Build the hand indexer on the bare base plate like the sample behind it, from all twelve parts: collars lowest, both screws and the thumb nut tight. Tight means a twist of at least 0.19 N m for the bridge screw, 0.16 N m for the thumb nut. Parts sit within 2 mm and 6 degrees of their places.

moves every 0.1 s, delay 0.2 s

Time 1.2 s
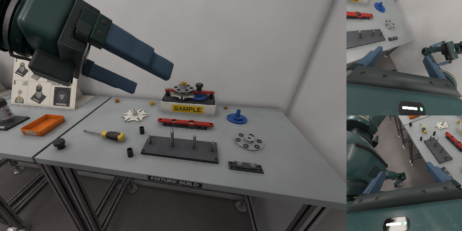C529 R550530276423555532535496593110e610572266 L493518309580553528554457427110e401542314 E518530

hold
R500498500 L500498500
R500494500e500494500 L500494500e500494500
R500489500e500489500 L500489500e499488500
R500483500e500483500 L500483500e500483500
R500478500e501478501 L500478500e502479501
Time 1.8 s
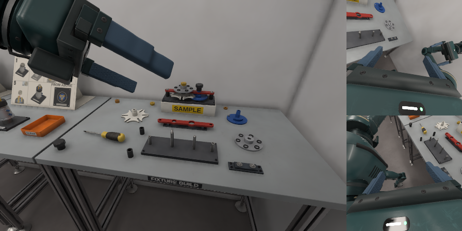C529 R550529276423555532535496593110e610573267 L493518309580553528554457427110e401543315 E518530

R500475500e501475501 L500475500e503477502
R500475500e501475501 L500475500e502476502
R500477500e500477501 L500477500e501477501
R500480500e500480500 L500480500e499480500
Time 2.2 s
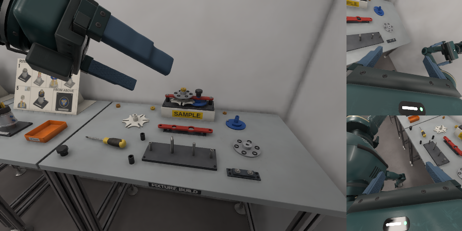C529 R550528276423555532535496593110e610572267 L493517309580553528554458427110e402543315 E518530

R500480500e500480500 L500480500e500480500
R500480500e500481499 L500480500e500480500
R500479500e500479499 L500479500e499479500
R500479500e500479500 L500479500e499478499
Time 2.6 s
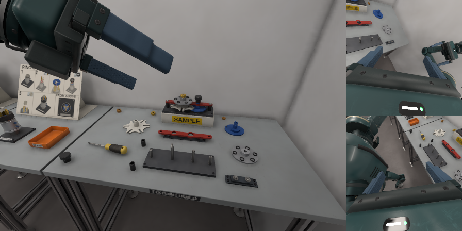C529 R550527276423555532535496593110e611571267 L493516309580553528554457427110e402542315 E518530

R500480500e500480500 L500480500e500479500
R500479500e500479500 L500479500e500479500
R500479500e500479500 L500479500e500479500
R500479500e500479500 L500479500e500479500
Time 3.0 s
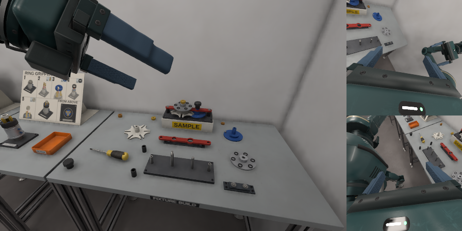C529 R550528276423555532535496593110e611572267 L493516309580553528554457427110e402542315 E518530

R500481500e499481500 L500480500e500480500
R500480500e499480500 L500480500e499480500
R500479500e500479500 L500479500e500479500
R500479500e500479500 L500479500e500479500
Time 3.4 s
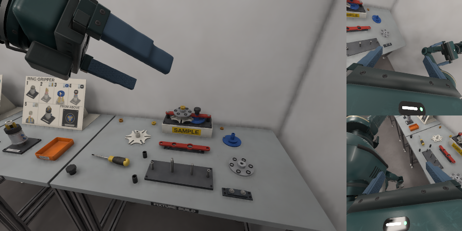C529 R550528276423555532535496593110e610572267 L493517309580553528554457427110e402542315 E518530

R500481500e500481499 L500481500e499480499
R500485500e498486498 L500485500e496483497
R500491500e499492498 L500492500e497489497
L500497500
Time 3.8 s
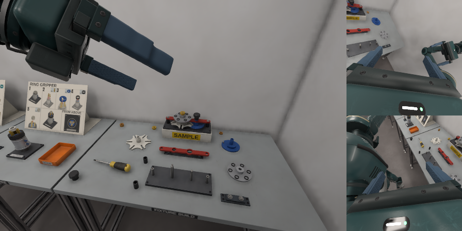C529 R550528276423555532535496593110e610572267 L493517309580553528554457427110e402543315 E518530

hold
hold
hold
hold
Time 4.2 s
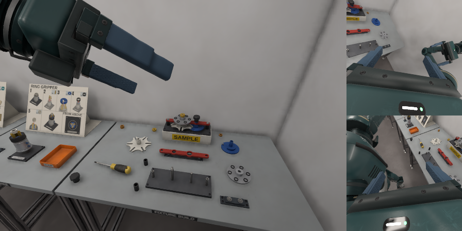C529 R550529276423555532535496593110e610572266 L493518309580553528554457427110e401542314 E518530

B501501501
R500500500 B507505503
B517511506
B528519510
B536525514
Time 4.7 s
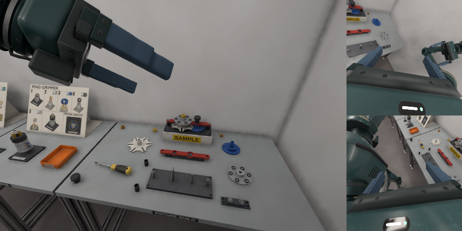C529 R550529276423555532535495593110e610572266 L493518309580553528554458427110e401542315 E518530

B543530516
B548533518
B551536519
B552537520
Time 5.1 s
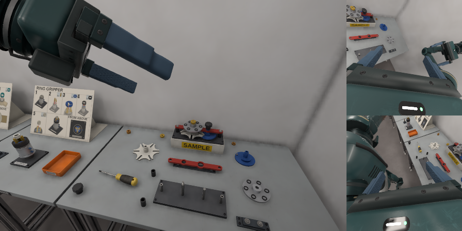C529 R550529276423555532535496593110e611572263 L493518309580553528554458427110e402542312 E518530

B551536520
B548534519
B542530516
B535525513
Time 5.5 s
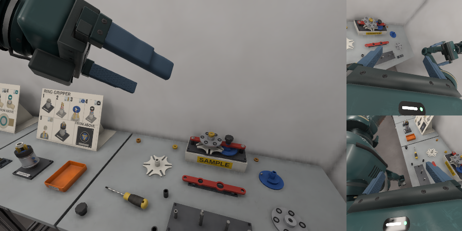C529 R550529276423555532535496593110e611572262 L493518309580553528554457427110e403542312 E518530

B527518510
B517512507
B507505503
hold
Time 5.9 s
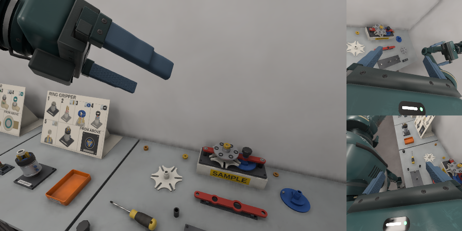C529 R550529276423555531535496594110e611572265 L493518309580553528554457427110e402542313 E518530

hold
hold
hold
hold
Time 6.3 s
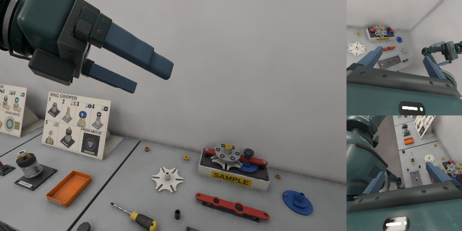C529 R550529276423555532535496593110e610572267 L493518309580553528554458427110e401542315 E518530

hold
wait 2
E498502
E482515
E457538
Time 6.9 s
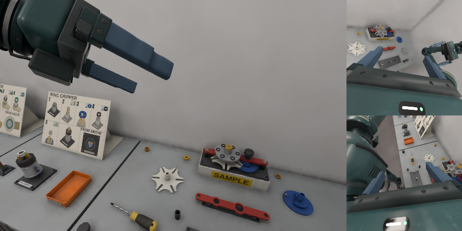C529 R550529276423555532535496593110e610572266 L493518309580553528554457427110e401542314 E518530

E434558
E429562
E446547
hold
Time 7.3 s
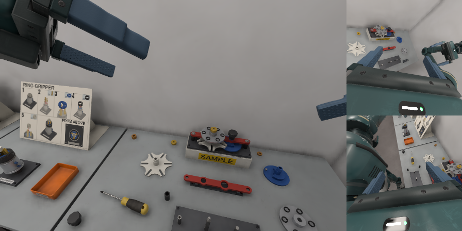C536 R544527283419555521523496597110e604570281 L483516308575553538563457435110e391540301 E511536

hold
hold
hold
hold
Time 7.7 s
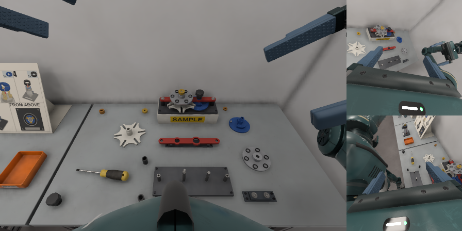C545 R534524292417555506505496600110e594567301 L469513305567553552574457448110e380537282 E500546

hold
R503509510499503499460e514507489 L503491512502496493460
R506519522498506498460e528514476 L507480524503492484460
R510529534498509497460e538517464 L511470537505488475460
R513534540497510496460e540513459 L511462543507486470460
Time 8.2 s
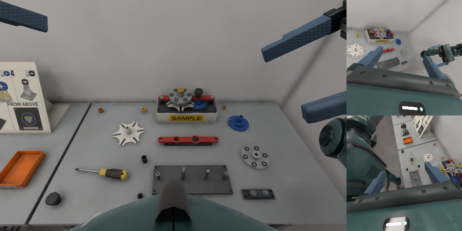C545 R534526295418556508507497600100e595568300 L470510308568548555573453450104e380537281 E500546

R513538542497511496460e540507457 L509457543510487466460
R514539544497512496467e530504464 L508454539513490465460
R514539545498513496500e516507475 L509454531516496465500
R514538545498513496500e504510485 L511456521519502467500
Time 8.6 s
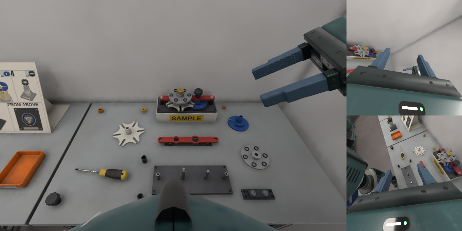C545 R539541311422561516521500598064e611573284 L474494325570510570555430455068e382541285 E500546

R514538544497512496500 L518465506522510472500
R514538544497512496500 L526477491524518479500
R514539544497513495500 L534497477523524490500
R513537543497512495500 L538514470520526499500
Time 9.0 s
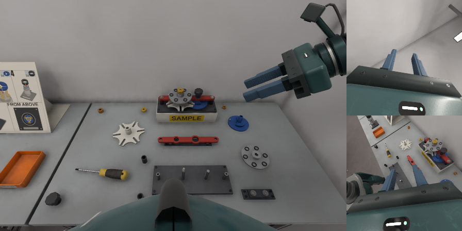C545 R545557329430566526537503593044e615577276 L481478331570462561519428433041e393554294 E500546

R510529535498510496500 L531522473514521504500
R508522526499508498500 L522523481508514506500
R507519522499507498500 L517523485505511507500
R507518522499506498500 L516523487505510507500
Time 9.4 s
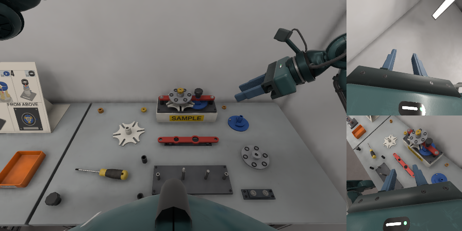C545 R550570345438571534551504586044e613579276 L494483321583450525493445417041e393558293 E500546

R508522527498507497500 L517530487504510510500
R511528533498509497500e489506508 L520541485504512514500e492457490
R513534538498511496500 L521550485503512518500
R514537541497512496500 L521558487501511522500
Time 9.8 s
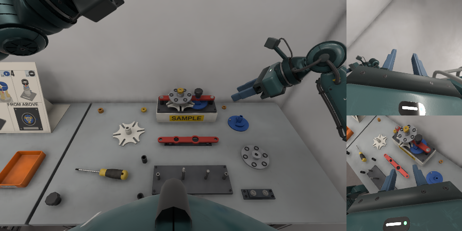C545 R553579356444574537559504580044e611580277 L501495315591459510487449415041e383540286 E500546

R514537543497512496500 L518561490500509524500
R514538544497512496500 L514563492499508524500
R515538544498513495500 L510564496499505524500
R515537543498513495500 L506565499498503525500e514466504
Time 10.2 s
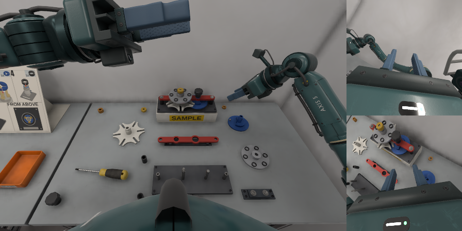C545 R559594373454578542572504569044e605582282 L509518310599488495489447416041e384526285 E500546

R515537543498513495500 L502565500498501526500e518463504
R515538544497513496500 L498564502497500526500e521463505
R514540541497512496500 L494564505497498526500
R511542534498510496500 L490561509498495526500
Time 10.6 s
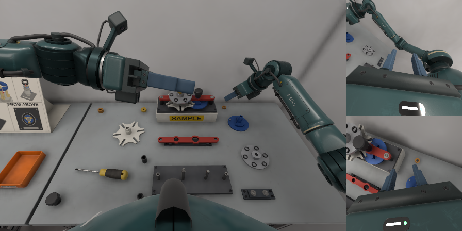C545 R565610391467583546583502556044e597581291 L511545309597522490505444417041e389514287 E500546

R508540523499508497500 L486559510498493526500
R505534513 L481558511498492526500
R503523505 L480551512499492523500
R501512502 L483537510500493518500
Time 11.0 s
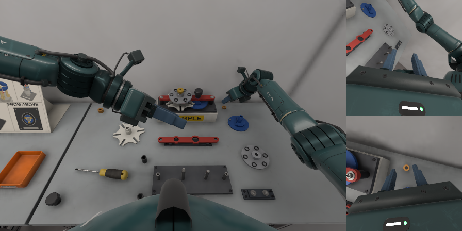C545 R569627403477586546589501545044e584575302 L506570312583556495531447421041e400501290 E500546

R499504501 L487525508501494513500e521488503
L488521506501494511500e512496504
R500501500 L488520506500494510500e507501506
R500501501 L489519507500494510500e506503506
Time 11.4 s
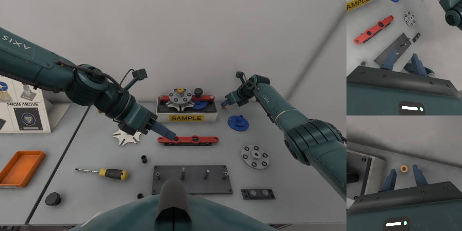C545 R569632404477586546590500544044e580574304 L499585316567574503550457425041e412492292 E500546

R500501501 L488518507500494510500e505503505
L488516507501494509500e503503504
L487514507501493509500e502504505
L487515506501493509500e503504505
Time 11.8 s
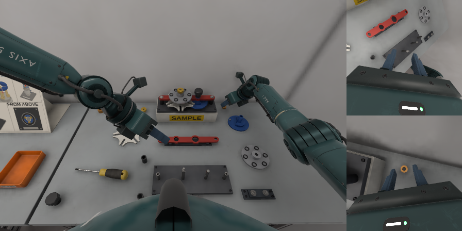C545 R570632404477586546590500544044e580574304 L494593319556583508561466429041e414494294 E500546

L487515507501493509500e505503505
L486516507501493509500e508503506
L480521511503489513500e510505509
L472527514505485518500e508514513
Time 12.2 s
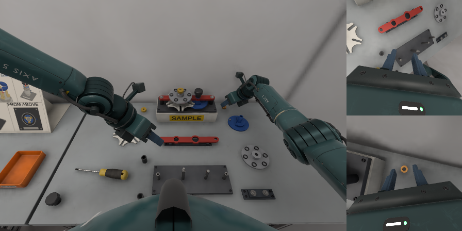C545 R570632404477586546590500544044e579574304 L489599322544589514571475435041e415496296 E500546

L471533515505484518500e501529518
L477542512504488512500e489548521
L485547508502494506500e481559518
L492541503501498502500e484552512
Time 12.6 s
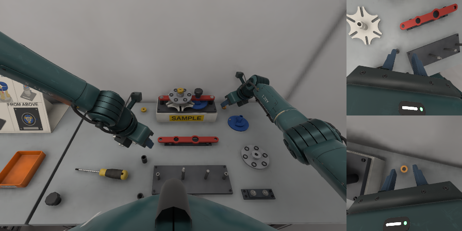C545 R569632404477586546590500544044e579574304 L478611327519595526586497449041e418502302 E500546

L497529501e489538506
L500516500e492524502
L500508500e494514500
Le496507499
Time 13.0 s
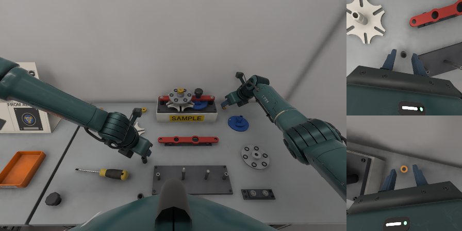C545 R570633404477586546590500544044e579574304 L476627328515595527587500451041e412523307 E500546

hold
hold
hold
hold
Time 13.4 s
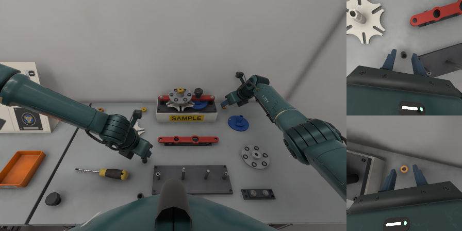C545 R570632404477586546590500544044e580574304 L476627329515595528587500451041e410526307 E500546

L500509497e496514500
L500519494e493525500
L499523495e492530499
L499520498e493529498
L499515499e495523497
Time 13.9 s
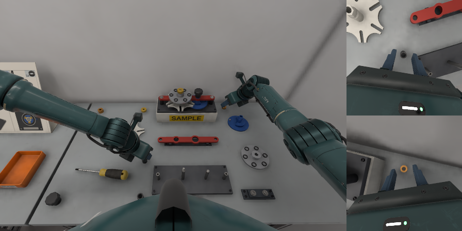C545 R570632404477586546590500544044e579574304 L476631327515595528587500451041e409532307 E500546

L499511500e495516497
L500505500500500500500e499508499
L500502500e501503500
Le501502500
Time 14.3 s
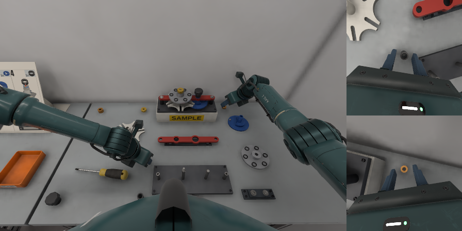C545 R570632404477586546590500544044e580574304 L476637327516595528587500451041e406541306 E500546

R500500500 L500499500500500500460
L500500500500500500460
L500499500500500500460
L500500500
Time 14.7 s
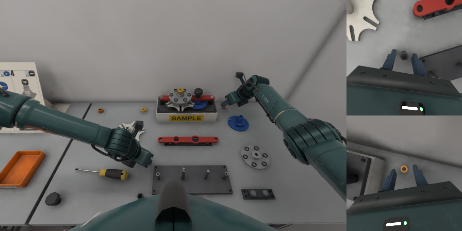C545 R570632404477586546590500544044e580574304 L475638327515595527587500451040e406542306 E500546

L500500500
hold
hold
hold
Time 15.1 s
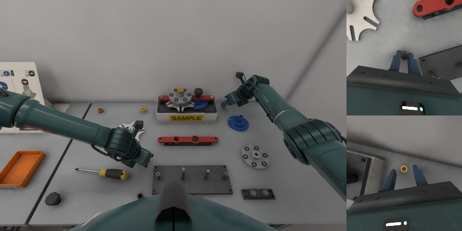C545 R570632404477586546590500544044e580574304 L475638327515595527587500451019e406542306 E500546

L502489500e494498497
L505477499e494497496
L518472495500501500500e505492503
L533474491500503500500
L546480489500505500500
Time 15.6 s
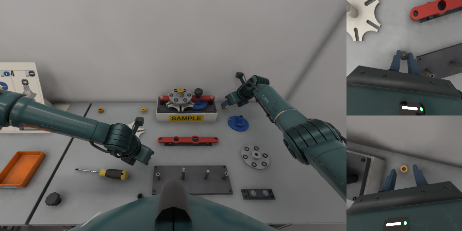C545 R570633404477586546590500544044e580574304 L477632327515595527587500451019e405541305 E500546

L550485489500505500500
L551488488500506500500e544499518
L551488488500506500500e545497514
L552488487500506499500e546499512
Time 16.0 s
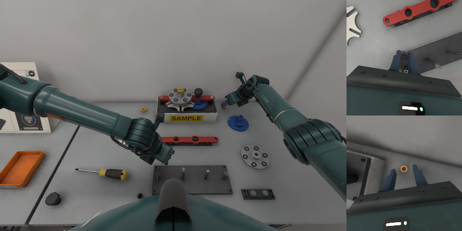C545 R570633404477586546590500544044e579574304 L495624322517595526584500446019e416539311 E500546

L551489487500505499500e545499508
L551489488500505499500
L551488488500505500500
L550489487500505500500
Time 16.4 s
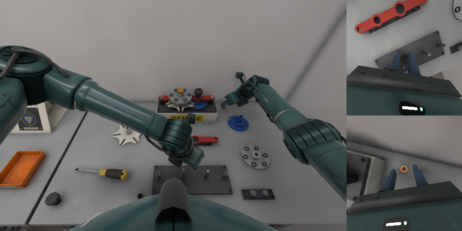C545 R570633404477586546590500544044e579574304 L517620317519595525579500439019e435538316 E500546

L550490487500506500500
L549497488500506499500e545504494
L544505489500505499500e542507492
L529514493
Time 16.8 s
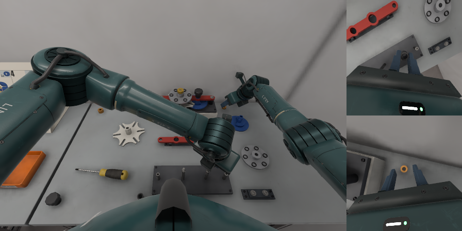C545 R570633404477586546590500544044e579574304 L537615311521595523574500433019e454539316 E500546

L513518497
L503514500
L500508500
hold
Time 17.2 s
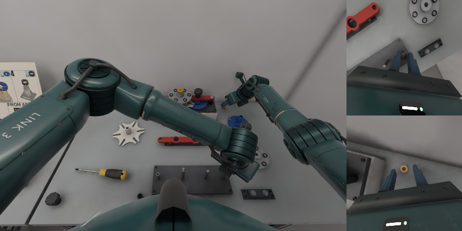C545 R570633404477586546590500544044e579574304 L548621309522595522572499430019e466543313 E500546

hold
hold
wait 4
L498506500
L497513499
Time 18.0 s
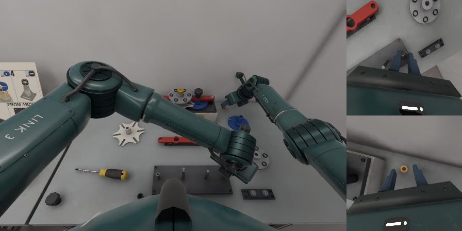C545 R570633404477586546590500544044e579574304 L548622309522595522572499430019e467544313 E500546

L498514499
L499510500
hold
hold
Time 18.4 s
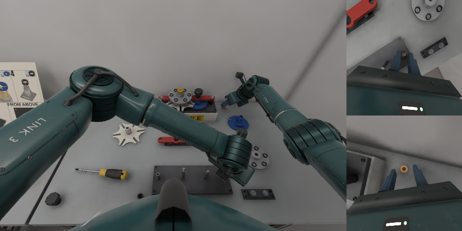C545 R570633404477586546590500544044e579574304 L547626308523595522572499430019e467546313 E500546

hold
L500509500500500501500
L500517500
L500519500
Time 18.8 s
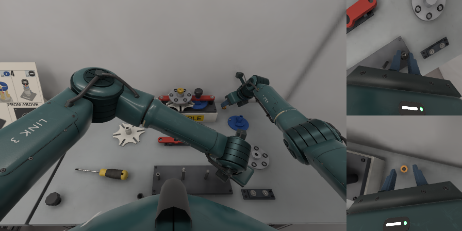C545 R570633404477586546590500544044e579574304 L547627308522595522572499430019e467547313 E500546

L500515500
L500511500
L500508500
hold
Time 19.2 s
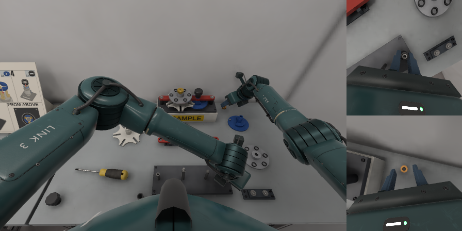C545 R570633404477586546590500544044e579574304 L547634308522595522572500430019e468551312 E500546

hold
hold
R497509503 L500502500500500500511
R495516506 L500500500
R495517504
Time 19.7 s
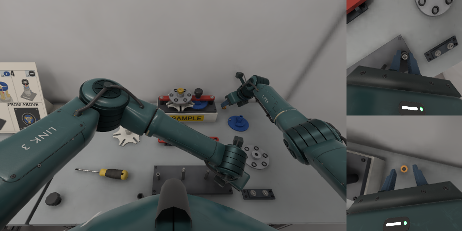C545 R570633404477586546590500544044e580574304 L547635308522595523572500430019e468552311 E500546

R498511500e478476513 L500497500
R500506498e487484507 L500488500
R500501499500500499460e494492504 L500478500
R500501499500500499460 L500473500
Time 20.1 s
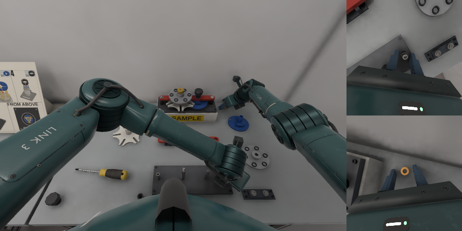C545 R568638405477585546590500544044e570565310 L547635308522595523572500430030e468552311 E500546

R501501500500500500460 L500475500
L500485500
hold
hold
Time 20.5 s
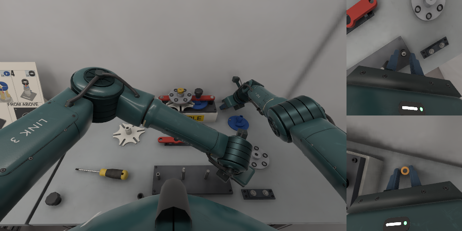C545 R568639405477585547590500545022e569563311 L547625308522595523572500430030e467546313 E500546

L500500501
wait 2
R502495502e512515492 L499494501
R501489502e521524487 L498487502
R500484500e520521487 L498484502e496487502
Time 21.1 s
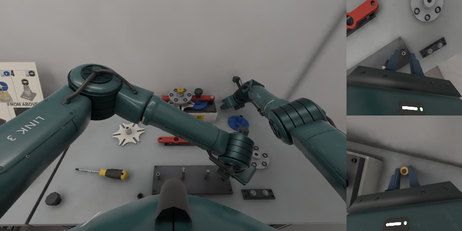C545 R568639405477585547590500545021e569564310 L547624308522595523572500430030e466545313 E500546

R498482499e515512491 L496485502500500500518
R498473497 L485488509500497500500
R496465493 L472491518500493500500
R493463483500498500500 L463494524500490500500
